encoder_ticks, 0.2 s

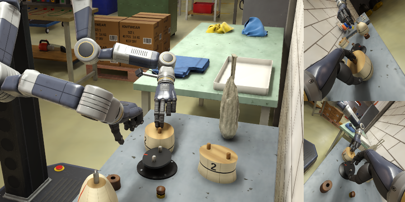R joints 58 46 -59 58 93 -94 -97, 472 -271 169, 2 31 -95, 6 95 31, 39, tips 15 20 125, 24 74 125, 7 74 125, -10 40 66, -21 39 59. L joints -43 28 63 65 30 -82 -97, 485 8 77, 8 -29 -95, -25 92 -30, 69, tips 15 -5 124, 24 -88 126, 7 -89 126, -10 -40 66, -21 -39 60. Torso joints 523. Base. Camera 844 -1123 659, -30 87 -39, 95 33 0
2706,2576,1374,2706,3106,973,945,39,15,20,125,24,74,125,7,74,125,-10,40,66,-21,39,59,1554,2364,2770,2789,2394,1118,942,69,15,-5,124,24,-88,126,7,-89,126,-10,-40,66,-21,-39,60,523,0,0,2048

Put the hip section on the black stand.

2706,2576,1374,2707,3106,973,945,38,15,20,125,24,73,126,6,73,125,-10,40,66,-21,39,60,1503,2340,2792,2824,2408,1167,991,65,15,-7,124,24,-88,126,6,-86,125,-10,-40,66,-21,-39,60,523,0,0,2048
